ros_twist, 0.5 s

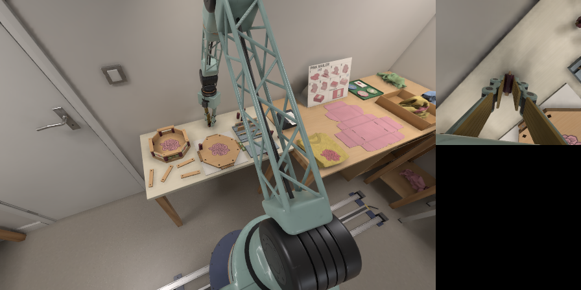R 850 -70 26, 0 0 -100, -79 -61 0, 21. Camera 51 183 807, 59 -23 -78, -36 -93 0

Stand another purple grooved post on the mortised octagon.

twist: {linear: {x: -0.097, y: 0.012, z: 0.051}, angular: {x: 0.00, y: 0.00, z: 0.00}}
gripper: {position: 0.000}
